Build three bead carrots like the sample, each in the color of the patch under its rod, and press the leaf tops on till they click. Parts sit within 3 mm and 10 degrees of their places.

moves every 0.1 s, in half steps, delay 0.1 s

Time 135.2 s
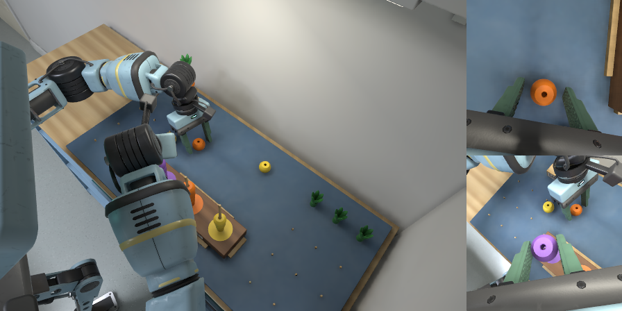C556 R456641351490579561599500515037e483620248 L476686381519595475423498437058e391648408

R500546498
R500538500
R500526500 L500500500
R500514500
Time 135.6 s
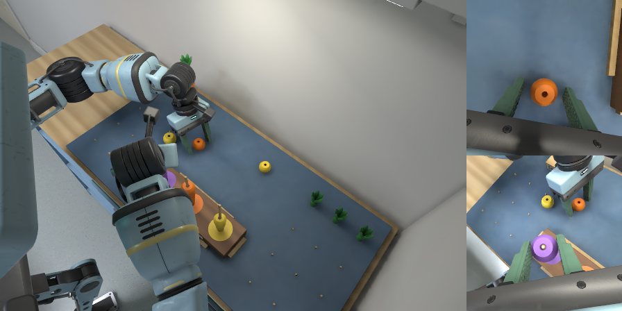C556 R456650351490579561599500515037e485625247 L476687381519595475423498437058e391648408

hold
hold
hold
R500500500500500500518 L500500500500500500477
hold
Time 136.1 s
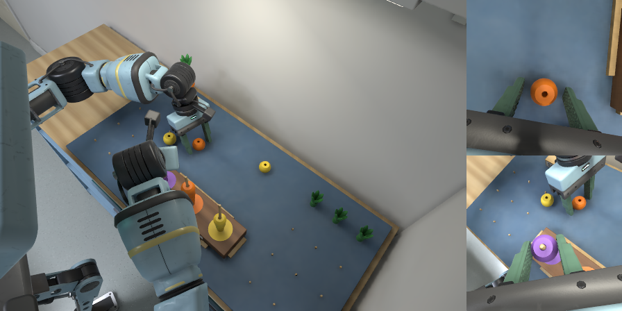C556 R456652351490579560599500515036e485626247 L476687381519595475423498437058e391648408

hold
hold
R502490491 L500490500
R504472479502502500500 L500474500
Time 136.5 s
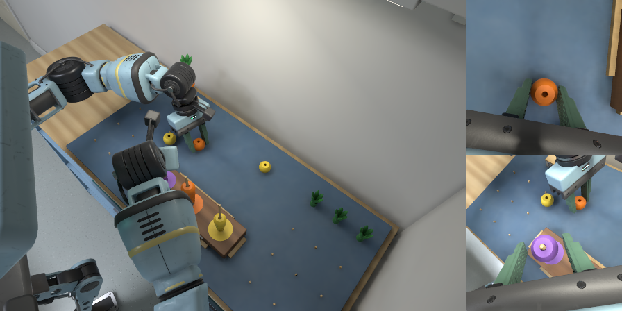C556 R456652351490579560599500515054e485626247 L476687381519595475423498437037e391648408

R520460469 L501456494
R550460465504504501500e505486454 L501442484
R578472470504506501500e508500449 L500440471
R592490479504506501500 L498446458
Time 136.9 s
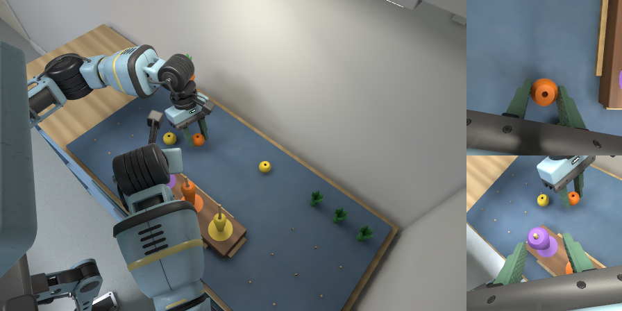C556 R462644345492578562599500513054e486623240 L476678380519595475423499437037e392644407

R598506490504506501500 L498452447
R602512500506506501500 L497452445
R600518510506506499500 L497452444
R596526519504506499500 L497452444
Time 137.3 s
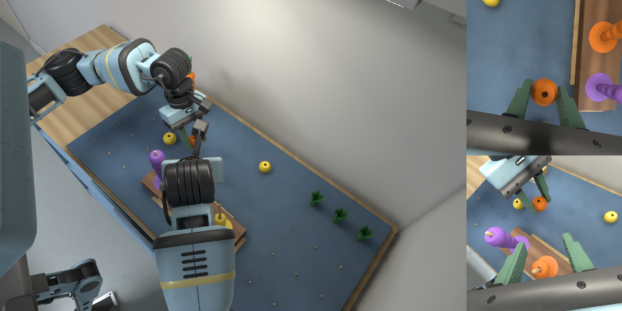C556 R483644342494575566600501509054e487628234 L476667369519595475423499437037e395638405

R590532531504506499500 L499454445e515466483
R586538540506506501500 L497454445e518468480
R581544547506506499500 L497454445e518472478
R574548552506506499500 L497454444
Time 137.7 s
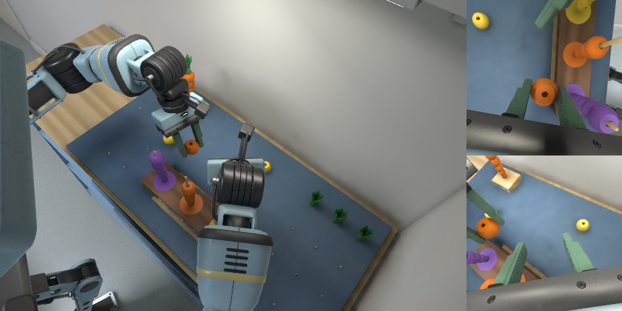C556 R504651348496573568600501505054e488634240 L475656357519595475423499437037e399631401

R566550556506506499500 L497452444
R563552559506506499500 L497452445
R553554552504506499500 L498458451
R539552539504506499500 L500464459
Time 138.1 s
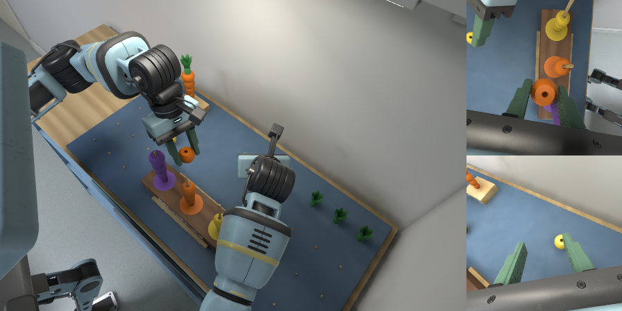C556 R520662360499570571600501501054e485640255 L475646345519595475423499437037e404625395

R521538524 L498476472
R508516511 L499490486
hold
hold
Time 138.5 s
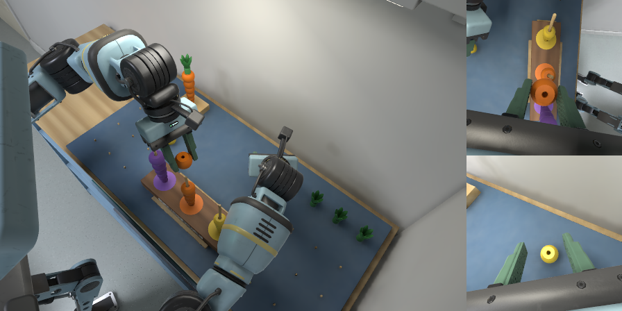C556 R525670365501569572600501498054e481644263 L475640338519595475423499437037e406621391

hold
R500520502500502500500 L504506479
R500540502 L506510460
R500546500 L506514468
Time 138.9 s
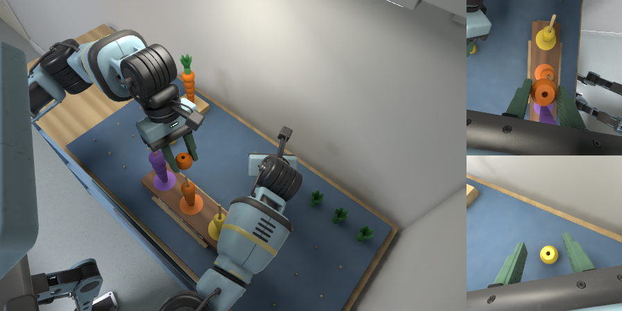C556 R525672365501569572600500498054e481645263 L475641337519595475423499436037e407621390

R500540498 L502516489
R498534500 L500522500
R498528502 L500526502
R500520500 L500536500
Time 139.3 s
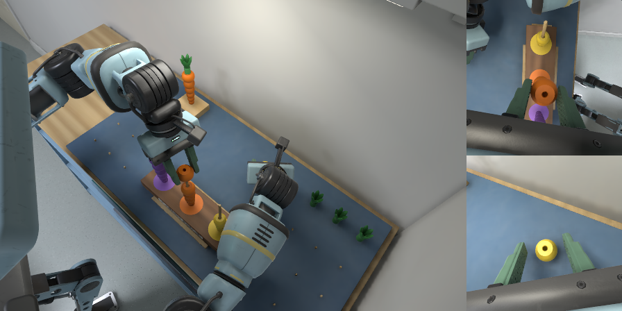C556 R525681365502569572600500497054e481650262 L476645333519595475423499437037e409623389

R500512500 L500544500
R500506500 L500540500
L500528500
L500514500
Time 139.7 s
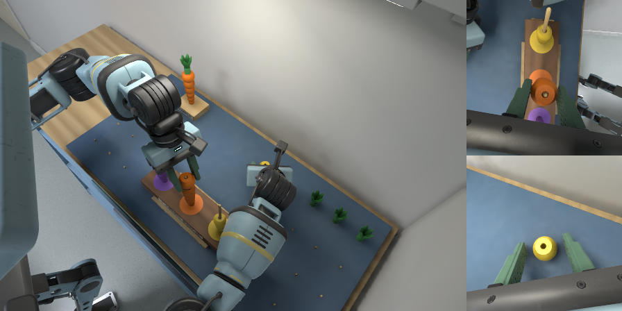C556 R525684365502569572600500497054e481651262 L476653332519595475423499437037e408628391

hold
hold
R502500500500500500477 L500500500500498500515
hold
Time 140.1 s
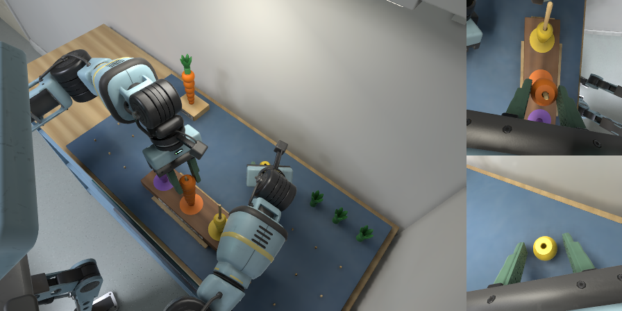C556 R525684365502569572600500497054e481651262 L476655333519595475423499436038e408629391

hold
hold
R498486500500496500500 L494490509
R496462501500488500500 L482476524498500498500
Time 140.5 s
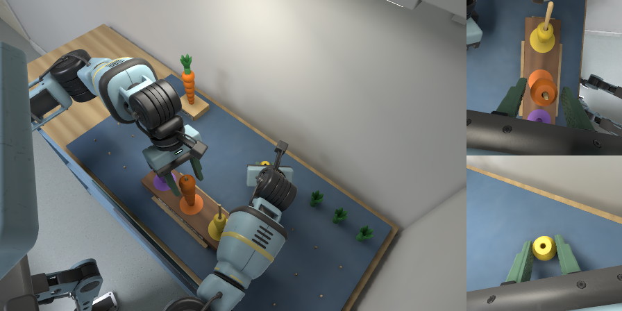C556 R525684365502569572600500497033e481651262 L476655333519595475423499436052e408629391

R487440488500478500500 L479466547495500497500
R469428468500468500500 L489468576495500497500
R457428448500464500500 L503482593495502497500
R450432433500462500500 L512502600495500495500
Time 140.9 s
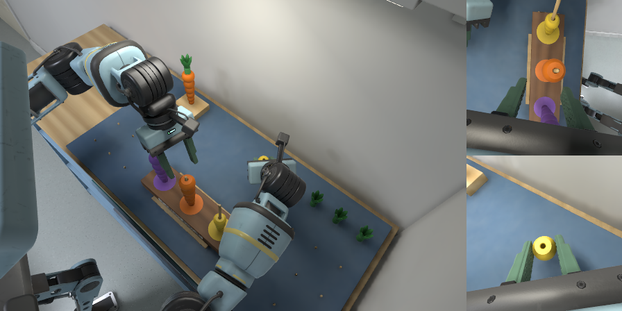C556 R522672362490569572599500513033e482646262 L472649343521594473423499436052e402628397

R446438427500462500500 L508524600495500495500
R445438428500462502500 L493542595495500497500
R443438428500462502500e512476451 L475554587495500497500e442536546
R444438426498462500500 L459558578495500495500
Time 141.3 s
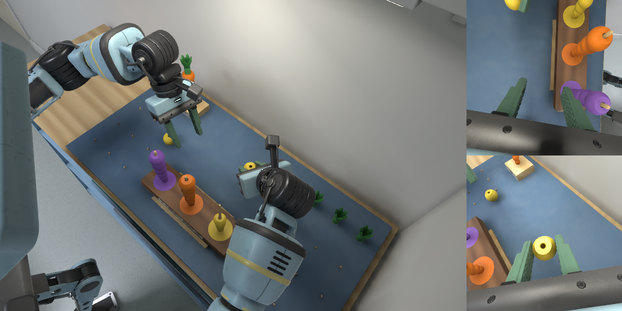C556 R510658347471569567592499540033e486642249 L473653365524592469423498436052e394634406

R444438424498462500500 L445556570495500495500
R444438426500462502500 L435554564495500497500
R449444431500466502500 L439552551495500497500
R460454443498472500500 L454550536
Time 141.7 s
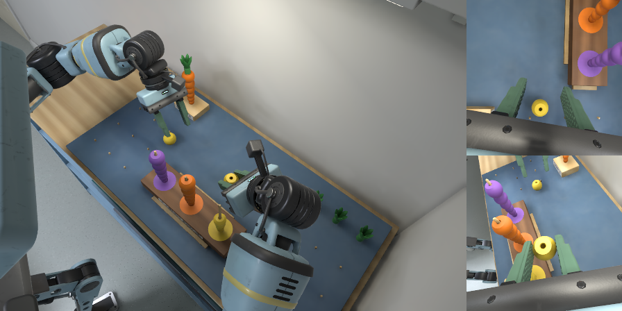C556 R498644331454569556577499564033e488638239 L462665380527590465423498436052e376643416

R474470462498480500500 L473538520498500498500
R489488484 L489518508
hold
R500500500500498502500
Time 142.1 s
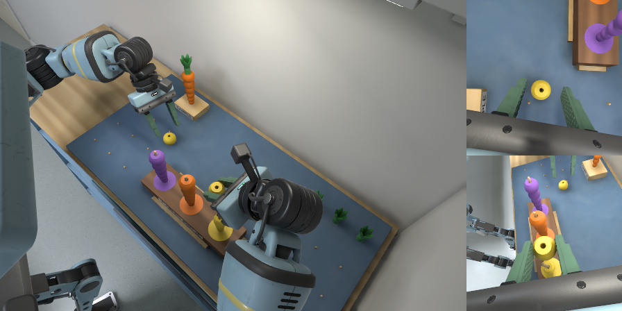C556 R492637322447569549567499574033e488635236 L455673386529588463423498436052e366647419

R500500500
hold
R502504489 L500510500500500500496
R509510474 L500530498
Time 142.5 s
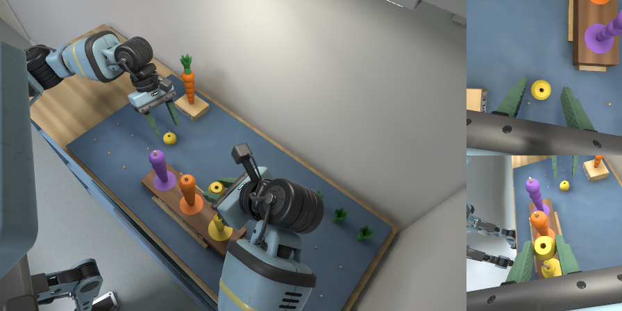C556 R492637322446569548566499575033e488636236 L455673386528589463423498436052e366648419

R512512471 L500542498
R507514484 L500542500
R499518496 L500536500
R498524500 L500532500
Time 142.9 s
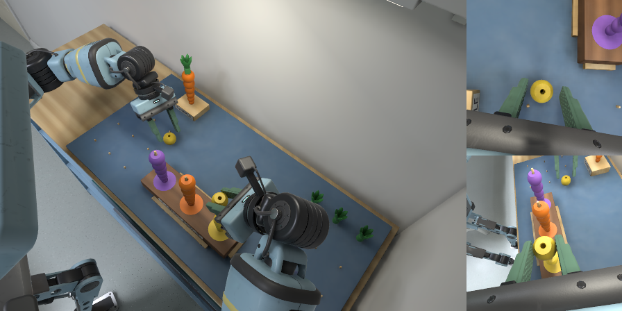C556 R493640318446569548566499575033e489637232 L455681385528589463423498436048e365651419

R500534500 L500524500
R502546500 L500516500
R500552500 L500508500
R500554500
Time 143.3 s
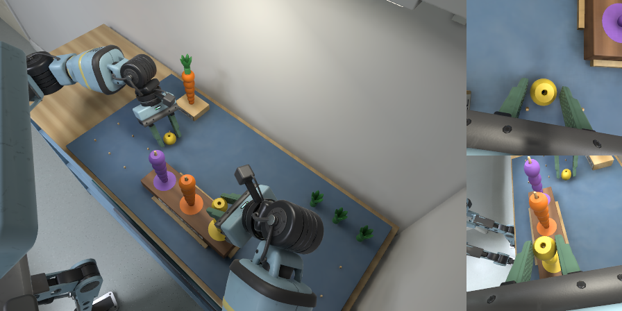C556 R493647318446569548566499575033e489642230 L455686385528589463423498437048e365653419

R500546500
R500534500
R500522500
hold
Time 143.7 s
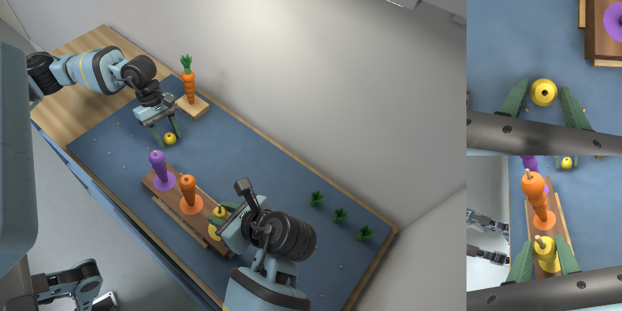C556 R493657318446569548566499575033e489647228 L455687385528589463423498436048e364653419

hold
hold
R500500500498500500518 L500500500500500500487
hold
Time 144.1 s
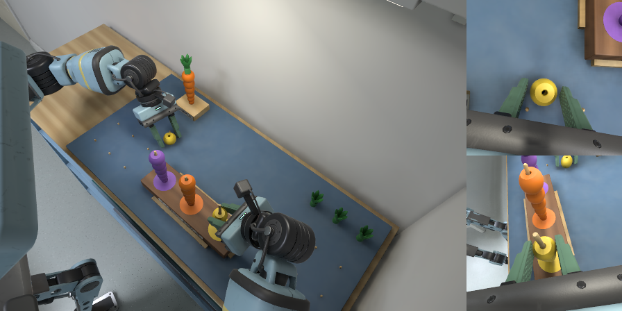C556 R493659318446569548566500575033e489648228 L455687385528589463423498436048e364653419

R500500500500500500500
hold
R505494497500504500500 L500490500e500486502
R513484491502512500500 L500470500e502480502
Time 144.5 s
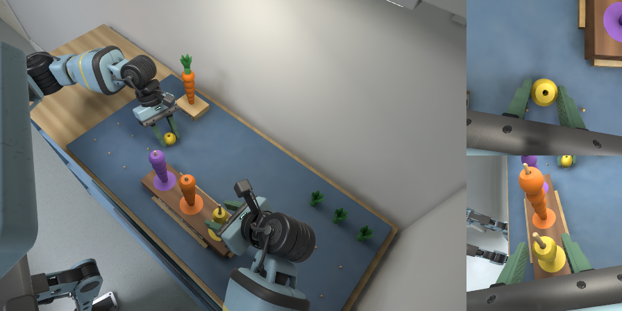C556 R493658318446569548566500575051e489648228 L454687385528589463423498437037e364653419

R524474487502522502500 L509452494
R535466483503530504500 L525444483
R547474492503534504500 L541446469
R559492508502536502500e499490484 L553454459
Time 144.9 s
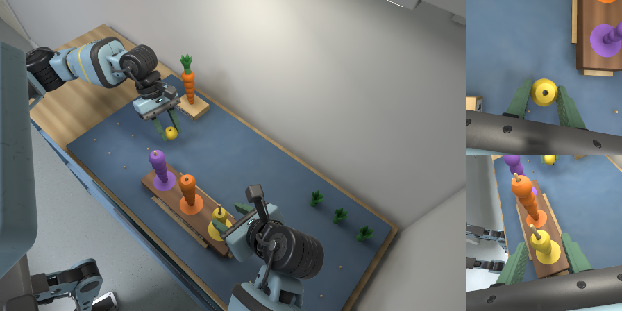C556 R500652315455567558579500561051e489646223 L458676383529588463423498436037e368649418

R562508522504536501500e498498490 L558462456
R562516526504536501500e500502498 L560464453
R559518529502536502500 L557464450
R559516529504536501500 L554464446
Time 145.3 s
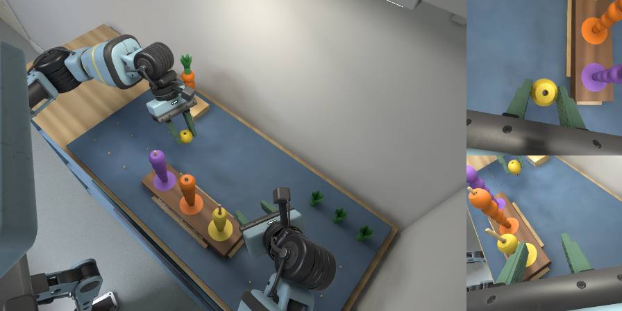C556 R515654320474565571594500534051e489645222 L473666371528589463423498437037e387642411

R559518529504536501500 L550464443
R560520527504538499500 L545462438
R560518527504536499500 L540462435
R560516527504536499500 L534462434
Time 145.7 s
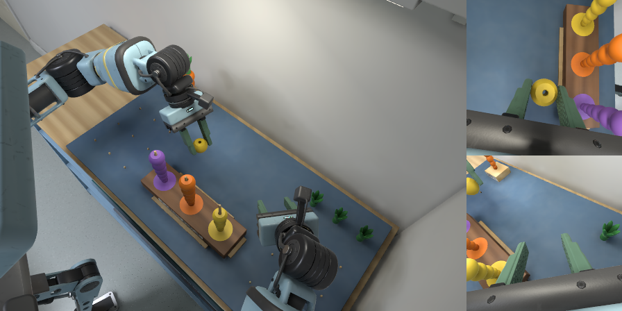C556 R527658325491563577599500511051e489646223 L482659360528589463423498436037e396638404

R560516527504536499500 L529462431
R560516527506536499500 L525464430
R560516527506536499500 L520464427
R560518525504538497500 L515464425
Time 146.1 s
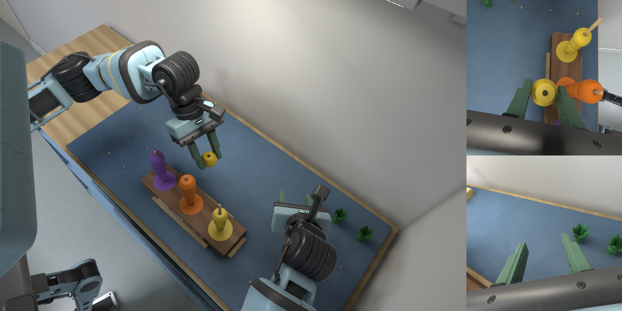C556 R540662331512560579599501484051e489647227 L488651344528589463423498436037e406632394

R560518523504538497500 L511464424
R558520523504536497500 L507464423
R549526519504532497500 L504468430
R533528512504528497500 L503474444
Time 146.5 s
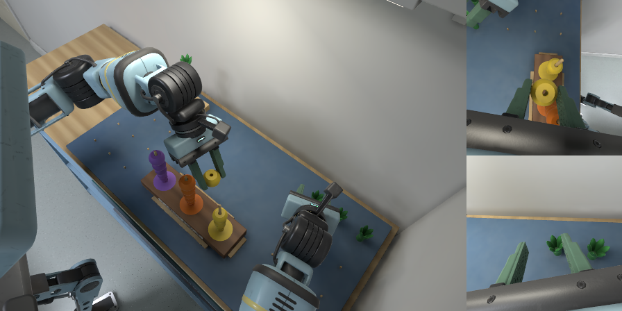C556 R554667336536557573590500456051e489647235 L490642326528589464423499436037e414625382

R520524506502518500500 L503482463
R507510503500508500500
hold
hold
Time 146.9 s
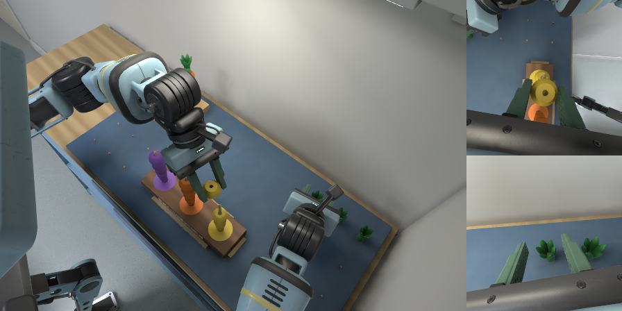C556 R557670337542557571585501448051e489648237 L491640321529589464423499436037e416623379

hold
R500520502 L516506480
R500540502 L531512463
R502548500 L525516471
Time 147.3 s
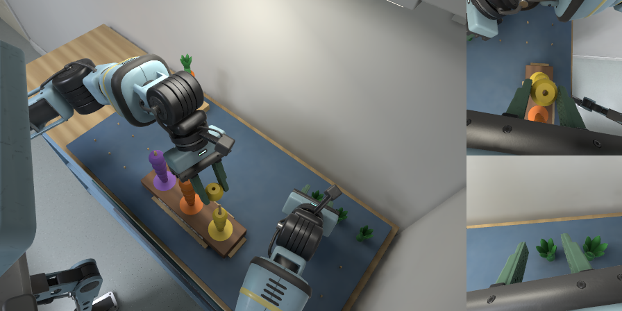C556 R557674337543557570585501448051e488650237 L494641317528589463423499436037e418623374

R502542500 L509516492
R498534502 L498520502
R498528502 L498526502
R500520500 L500538500
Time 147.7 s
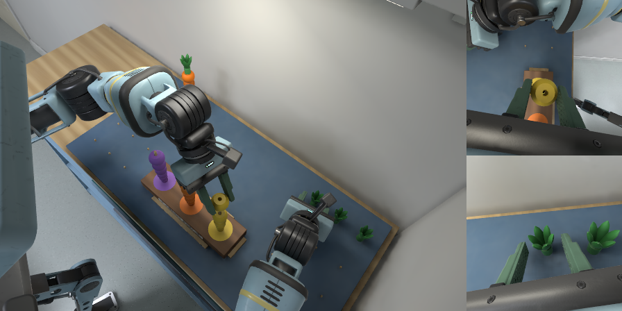C556 R557682337542557570585500448051e488654237 L495646316529589463423499436037e419626375

R500512500 L500546500
L500540500
L500526500
L500514500
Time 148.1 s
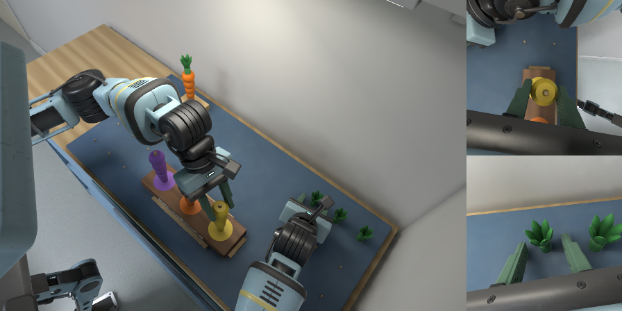C556 R557684337543557570585500448051e488655237 L495654316529589463423499436037e419630376

hold
hold
R502500498500500500460 L500500500500500500515
R502500498500500500460
R500500500500500500460
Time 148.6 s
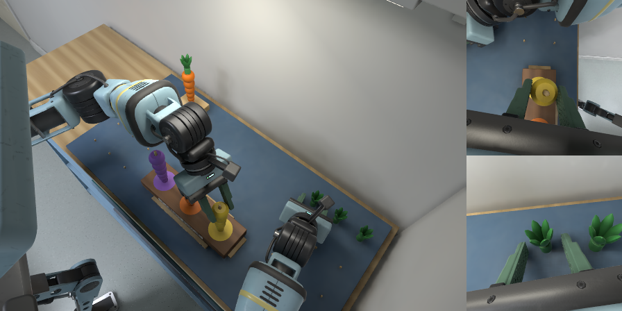C556 R557683337543557570585500448044e488655237 L495655316529589463423499436048e418631377

R498500502500500500463
hold
R500500500
L498498502
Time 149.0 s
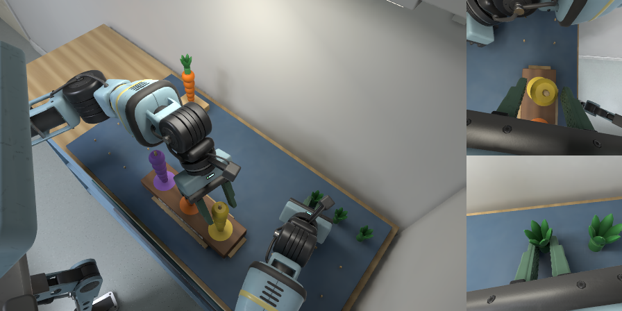C556 R557683337543557570585500448017e488655237 L495655316529589463423499436052e419631377

R500492500 L492490512
R500482500 L482480524500498500500
R500472500 L473470536500496500500
R496464501e504476497 L466464546500496500500
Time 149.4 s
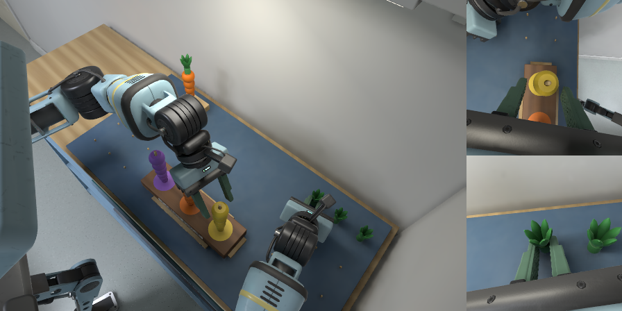C556 R557680337543557570585501448017e488653237 L491651321529589464424499435052e416629381

R477448509 L468462551500496500500
R455436517 L470464555500496500500e469478537
R438434525 L473464557500496500500
R428440527 L473466559500496500500
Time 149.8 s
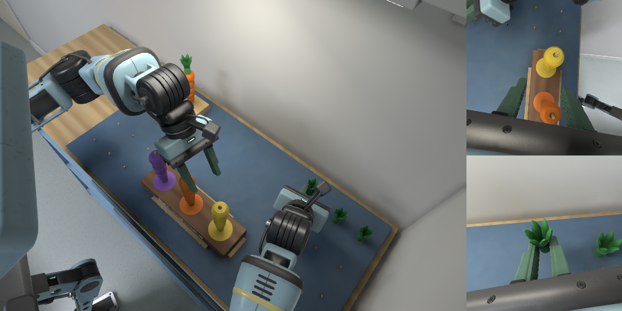C556 R548667341543557571585501448017e489646235 L485642333531588465426499433052e408625390

R424444528 L473470559500496502500
R421446524 L473474560500496502500
R418448519 L472480563500496500500
R417450515 L472486565500494500500
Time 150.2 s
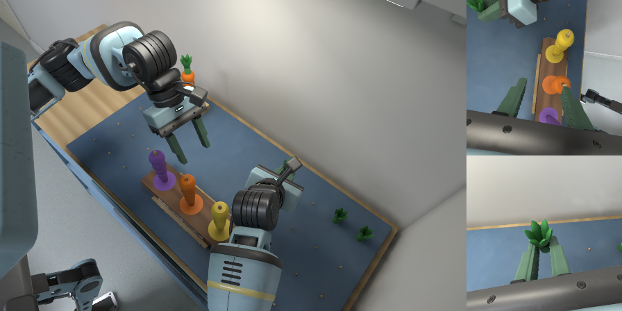C556 R530655346543557571585501448017e489639234 L479637346532588466428499430052e401624397

R414452509e497466496 L470492565
R413458501 L470496565500496500500
R411462492 L470498565500496502500
R409466486 L470498565500496502500
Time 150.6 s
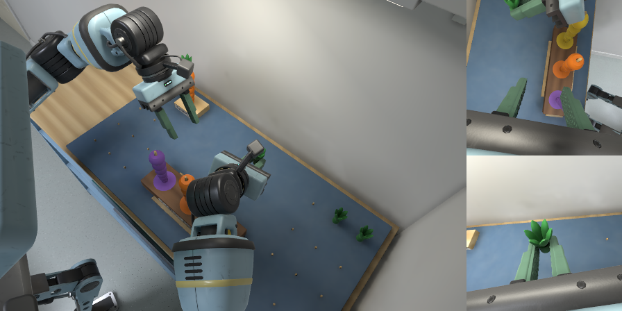C556 R513646347543556571585501448017e488634234 L473635359533588467431499428052e395625403

R410470479 L470496565500494500500
R410474471e496472482 L471494567
R413480465e496472480 L471492567500496500500
R417484462e495474485 L472492563500496500500
